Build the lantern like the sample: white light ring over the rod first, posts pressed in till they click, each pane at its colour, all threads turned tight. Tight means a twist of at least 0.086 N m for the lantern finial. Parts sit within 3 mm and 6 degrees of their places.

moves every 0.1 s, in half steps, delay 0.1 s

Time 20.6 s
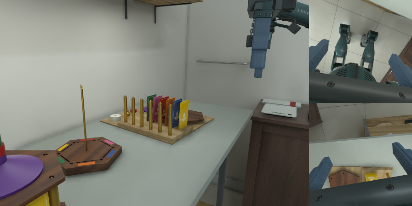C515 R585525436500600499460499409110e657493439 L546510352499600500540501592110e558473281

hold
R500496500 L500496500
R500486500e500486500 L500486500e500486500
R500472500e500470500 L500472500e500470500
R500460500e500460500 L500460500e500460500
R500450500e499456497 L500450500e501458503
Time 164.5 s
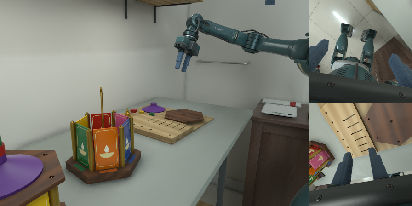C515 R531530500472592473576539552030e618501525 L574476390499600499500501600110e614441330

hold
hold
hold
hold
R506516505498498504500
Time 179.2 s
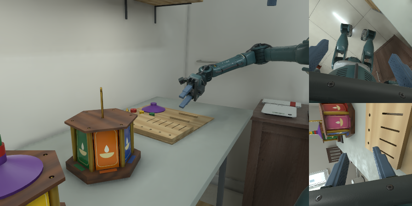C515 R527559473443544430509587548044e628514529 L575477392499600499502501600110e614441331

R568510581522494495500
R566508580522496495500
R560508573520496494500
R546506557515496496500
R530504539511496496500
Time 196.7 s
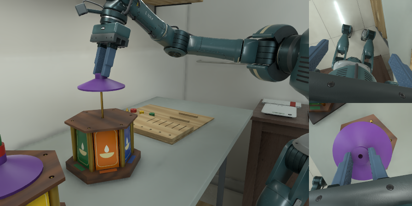C515 R465523400479595478431502572029e520501464 L560476349500600499452501588110e623441316

R500518500
R500520500
hold
hold
R497508501
R494498499
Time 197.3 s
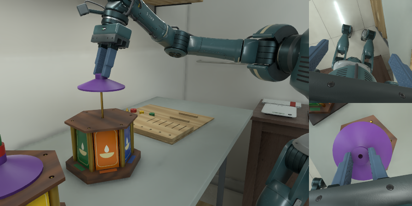C515 R465523400478595478431501572029e521502465 L560476349500600499452501588110e623440316

R494494499
R498496499
R500502500
R500508500
R500514500
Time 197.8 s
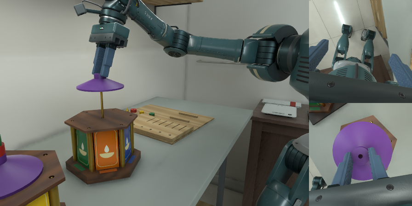C515 R464523399479595478431502572029e520501463 L560476349500600499452501588110e623441316

R500518500
R500520500
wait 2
R501508503
R502498505
R502494505
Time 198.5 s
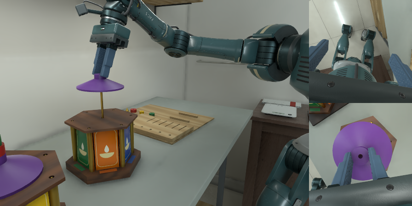C515 R464523399478595477431501572029e521502464 L560476349500600499452501588110e624441316

R501496503
R502502501
R500510500
R500514500
R500518500
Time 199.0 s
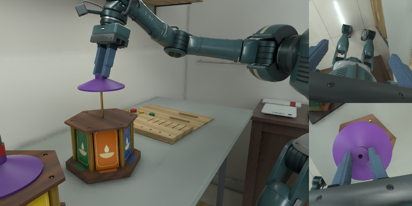C515 R464523400479595478431502572029e521502464 L560476349500600499452501588110e623441316

hold
hold
R496500498
R496484500
R496480500
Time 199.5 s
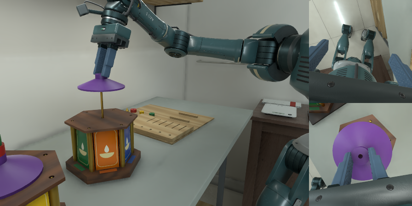C515 R464523400479595478431501572029e521502464 L560477349500600499452501588110e624441316

hold
R500500500
R498506499
R500508500
R502510501
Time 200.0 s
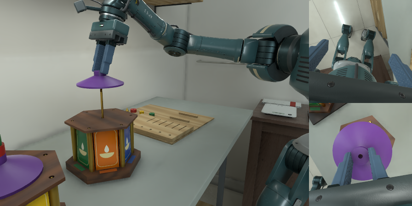C515 R464521400479595478431502572029e520501463 L559476349500600499452501588110e624441316

R500514500
R500516500
hold
hold
hold
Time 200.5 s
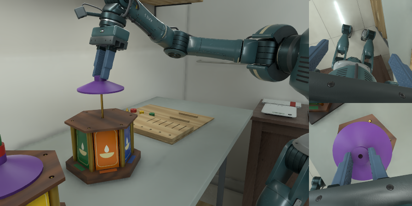C515 R464525400479595478431502572029e521502464 L559477349500600499452501588110e623441316

hold
R501518498
R501540498
R500558500
R502584501
R501594498
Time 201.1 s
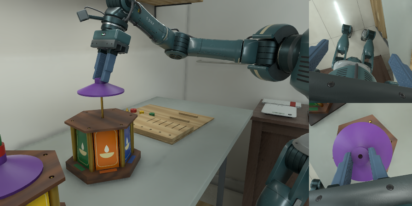C515 R464526400477595477431501572029e521505466 L560476349500600499452501588110e623440316

R503556499
R504534497
R502524496
hold
R504504497
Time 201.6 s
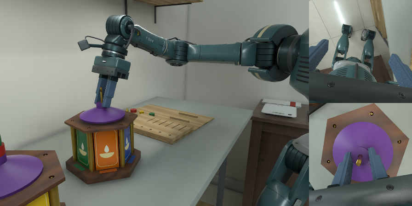C515 R464544400479595479431501573029e522511469 L559476349500600499452501588110e623441316

hold
hold
R504500497501498498516
hold
R501498498
hold
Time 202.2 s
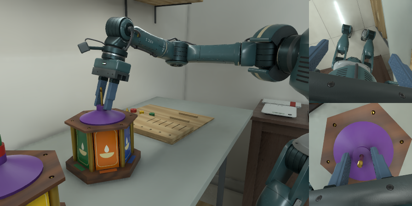C515 R464545400479596479431501572041e522511468 L560477349500600499452501588110e624441316

R499496502
R504478506
R509460513500502500500
R515458529500510500500
R517470548500518500500
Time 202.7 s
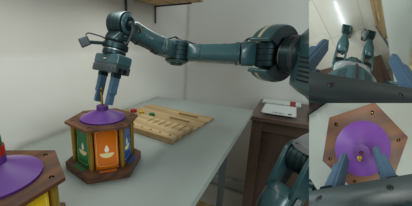C515 R465540401479596479431501572045e522509469 L560477349500600499452501588110e623441316

R524496571500526500500
R529522587500534500500
R532534595500536500500
R532534595501536498500
R533534593499538497500
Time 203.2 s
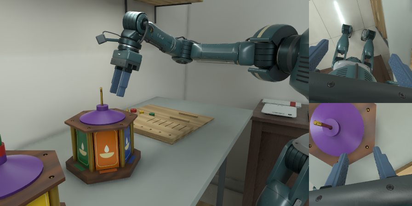C515 R472540421474595485452500588045e531510486 L560477349500600499452501588110e623441316

R533534593499538497500
R532534595501536498500
R534534596501536498500
R532534595500538500500
R532534595500538500500
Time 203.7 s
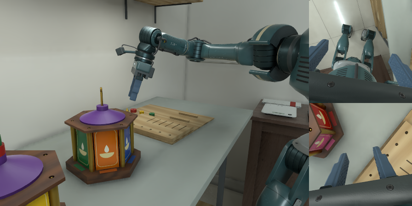C515 R481549447471595495486500599045e548509504 L560477349500600499452501588110e623441316

R532532595501536498500
R534532596501536498500e564490533
R533532593500536500500
R530534594500538500500
R522534597501538498500
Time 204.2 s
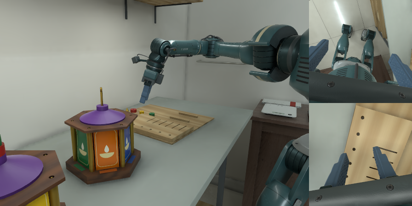C515 R490558474470595506521500598045e567506515 L560477349500600499452501588110e623441316

R510534600501536498500
R491534602502536501500
R472532600502534501500
R456530596501530498500
R443528590500526500500
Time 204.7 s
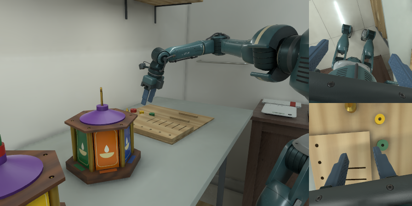C515 R491566498474595516550499586045e574503517 L560476349500600499452501588110e623441316

R442526585502524501500
R445524578502522501500
R455518561502518501500
R467512542502512501500
R482506520502506501500
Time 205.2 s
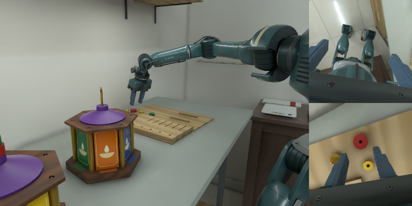C515 R478574522479595522569499572045e562507513 L560477349500600499452501588110e624441316

hold
hold
hold
R498518499
R497536501
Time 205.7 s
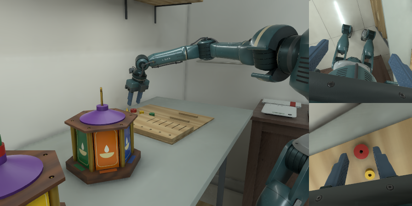C515 R475575525480595523572499569045e560508511 L560476349500600499452501588110e623441316

R498544499
R500538500
R502522501
hold
hold
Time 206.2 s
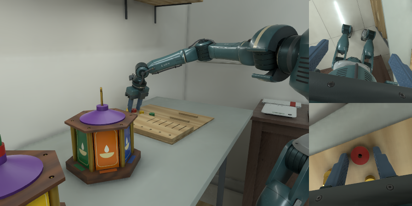C515 R474584526480595523572498569045e557509510 L559477349500600499452501588110e623441316

R498500499500500500460
R498500499500500500460
R500500500500500500460
R500500500500500500466
hold
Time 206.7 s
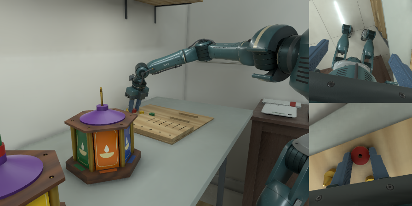C515 R474584526480595523572498569031e557509510 L560477349500600499452501588110e623441316

hold
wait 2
R500480500
R499460497500498500500
R499446484500494500500
R498442463500488500500
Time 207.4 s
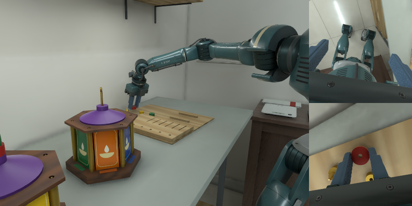C515 R474579525480595523572498570030e558508511 L560477349500600499452501588110e623441316

R496446434498480499500
R494454411498472499500
R494460402500468500500
R493460399500468500500
R493460399498468499500
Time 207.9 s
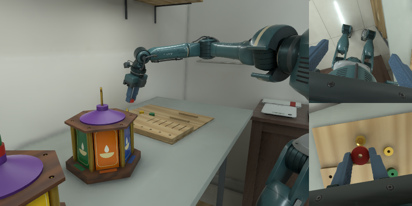C515 R473565504475595517553499585030e560507512 L560477349500600499452501588110e623441316

R495460400498468499500
R496460398500468500500
R493458399500468500500
R493458399498468499500
R495460400498468499500
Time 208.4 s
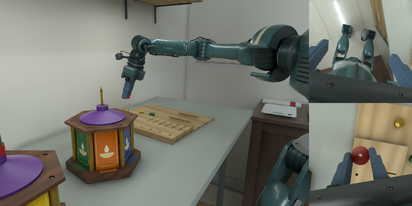C515 R471555479472595509529499596030e554509508 L560477349500600499452501588110e623441316

R495460400500468500500e457500469 Le498500499
R495460400500468500500e455496465
R495456400499470502500e453496460
R495460400500468500500e454498453
R495460400500468500500e452496448
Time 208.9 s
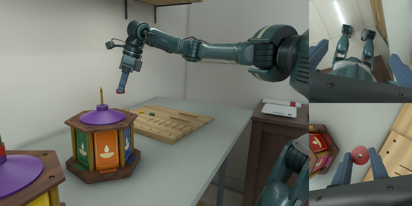C515 R469544451470596500499500600030e542509499 L560476349500600499452501588110e623441316

R495460400498468499500e455490445
R495458400498468499500
R494458402499470502500
R495460404499470502500
R496464412500472500500
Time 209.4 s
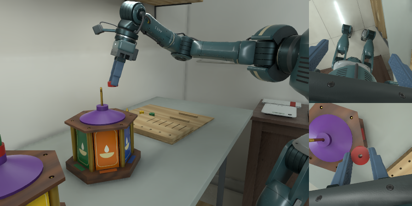C515 R468531421473596489466501594030e529506483 L560477349500600499452501588110e623441316

R496472429500478500500
R496480452499486502500
R498490477499492502500
R501496494
hold
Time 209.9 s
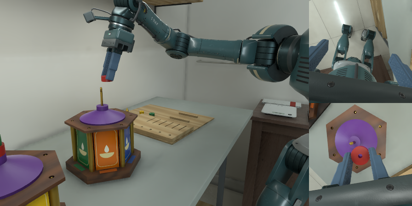C515 R467526407474596485452501588030e523503471 L560477349500600499452501588110e623441316

hold
R493502488
R487504476501500498500
R486506473
R488504479
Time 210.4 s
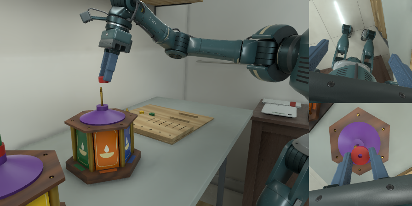C515 R466526404475596485452501588030e522503468 L560477349500600499452501588110e623441316

R491504487
R495506493
R499510497
R501512498
R500514500
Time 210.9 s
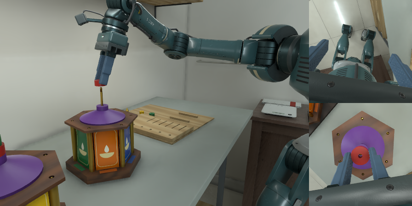C515 R464528401475596485452501588030e520503464 L560477349500600499452501588110e623441316

R500516500
hold
hold
hold
hold
R500518500
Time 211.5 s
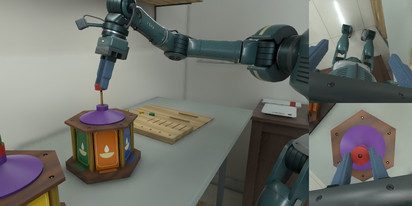C515 R464531401475596485452501588030e521505465 L560477349500600499452501588110e623441315

R502536501
R502544501
R500542500
R500534500
R500522500
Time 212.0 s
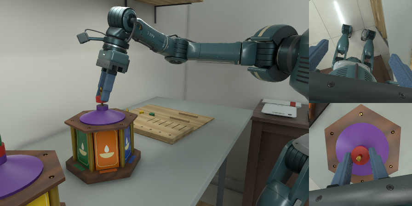C515 R464540401475596486452501588030e521508467 L560477349500600499452501588110e623441315

hold
hold
R500502500
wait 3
R500502500501500498515
hold
hold
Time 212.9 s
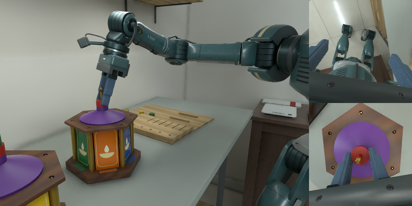C515 R464542401475596486452501588034e521509467 L560477349500600499452501588110e623441315

hold
R504488502
R507470503
R509446504
R506426505500502500500
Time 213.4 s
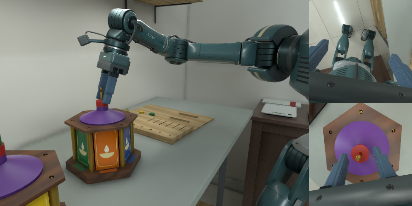C515 R465539401475596486452501588045e521508467 L559477349500600499452501588110e623441316

R507428517500504500500
R513448542500506500500
R519482567500506500494
R525518583500506500500
R527542586500506500500
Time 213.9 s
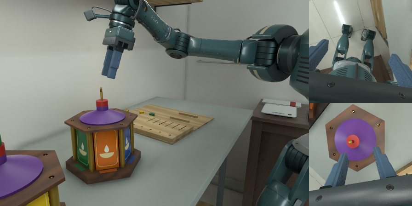C515 R468525410475596486455501589044e523504472 L560477349500600499452501588110e623441315

R527548588500506500500
R525548587500506500500
R526546585501506498500
R527546586501506498500
R527546588500506500500
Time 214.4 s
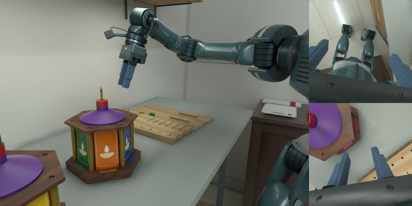C515 R474536432473596488460500592039e537509494 L560477349500600499452501588110e623441315

R527546588500506500500
R527546586499506497500
R526546585499506497500
R526546585500506500500
R525546587500506500500e570490535
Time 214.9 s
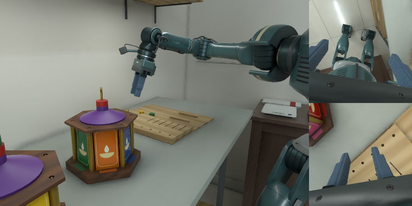C515 R482549458473596490466501594039e556508510 L560477349500600499452501588110e623441315

R527546588500506500500e567492527
R525546587500506500500e562494523
R526546585500506500500
R525544587500506500500
R527546588500506500500
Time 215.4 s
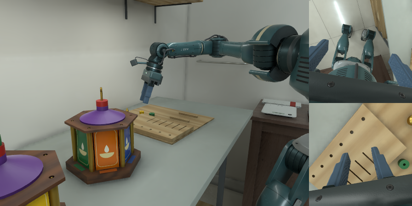C515 R489562482472596491471500596039e574505517 L560476349500600499452501588110e623441315

R526544585500506500500
R523542582502506501500
R520536569
R515526552500504500500
R508516530
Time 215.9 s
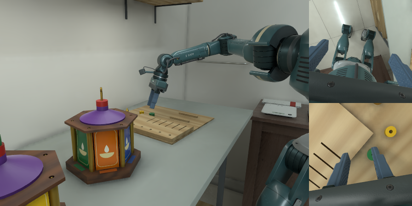C515 R496573505471596493476500597039e585503519 L560477349500600499452501588110e623441315

hold
hold
hold
R499518502502500501500
R498536504
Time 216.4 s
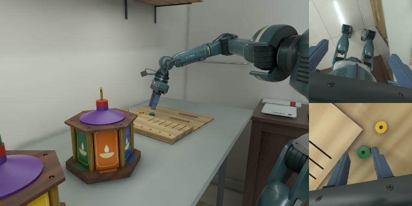C515 R497575508471596493477500597039e586503519 L560477349500600499452501588110e623441315

R499542502e489510499
R500536500
R500520500
hold
hold
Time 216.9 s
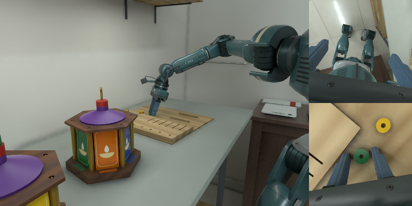C515 R497584509471595494477499597039e583504519 L560476349500600499452501588110e623441316

R500500500500500500461
hold
hold
hold
hold
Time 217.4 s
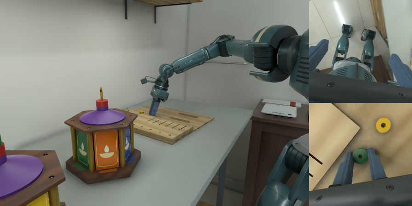C515 R497584509471595494477499597026e583504519 L560477349500600499452501588110e623441316

hold
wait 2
R500480500
R499458497
R495446482500498500500
R489442462501496498500
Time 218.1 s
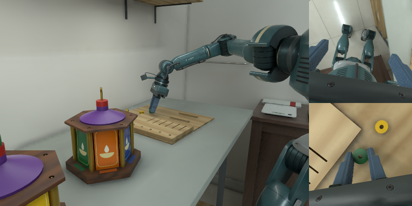C515 R497578508471595494477499597026e584503519 L560477349500600499452501588110e623441316

R481444438501496498500
R474452415500494500500e469510496
R472456405500492500500
R471454402500492500500
R472456405500492500500
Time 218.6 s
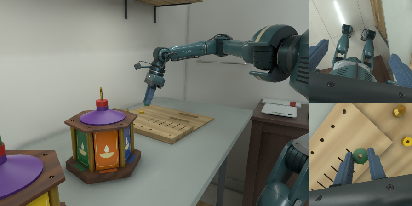C515 R491564488472596493471499596026e578504518 L560477349500600499452501588110e623441316

R471456404498492499500
R471456404498492499500
R471456404500494500500
R471454404500494500500
R472454407500492500500
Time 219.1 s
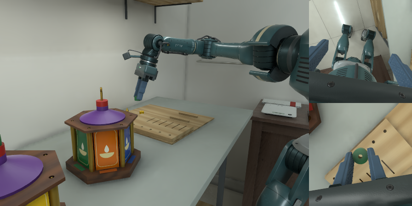C515 R483552461473596490465499594026e561507512 L560477349500600499452501588110e623441316

R472456407500492500500
R470456406500494500500
R471454404499494502500e426498436
R471454404499492502500e433490431 Le501496498
R470454406500492500500
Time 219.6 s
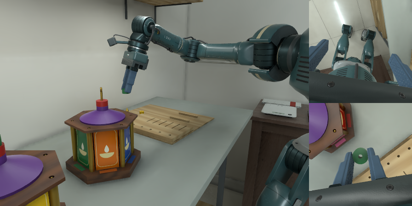C515 R475539435474596488459500591026e540509497 L559476349500600499452501588110e623440315

R472456407500494500500
R473456407499494502500
R473458414499494502500
R479468432500494500500
R487478454
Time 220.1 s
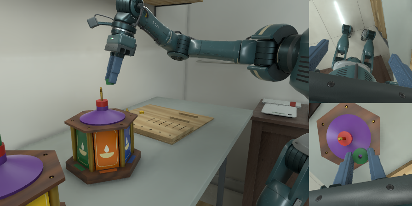C515 R468529412475596486454501589026e524505475 L560477349500600499452501588110e623440315

R492490479
R496496494
hold
hold
R495502491
R491504482499500502500
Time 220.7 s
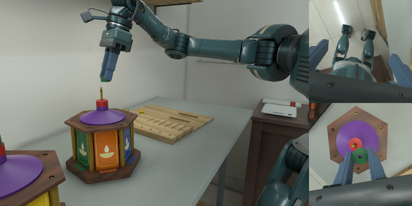C515 R466526406475596486452501588026e522504468 L560477349500600499452501588110e623440315

R490506480
R492506480
R495506487
R496506494
R499508497
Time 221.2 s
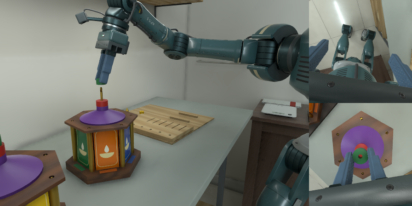C515 R464527401475596486452501588026e520504464 L560477349500600499452501588110e623440315

R501510498
R500514500
R500514500
R500510500
hold
